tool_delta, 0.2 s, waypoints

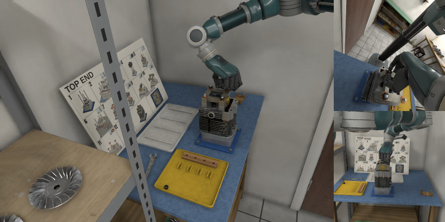R 174 441 736, 5 100 -3, 80 -6 -60, 3, tips 17 32 106, 18 57 108, 6 43 74, -10 40 65, -21 39 59. Base. Camera 1443, -6 57 82, 99 10 0

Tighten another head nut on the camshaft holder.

R499499500500498538497t501508497i501494497m500500498r500500498l501500498 B500500500
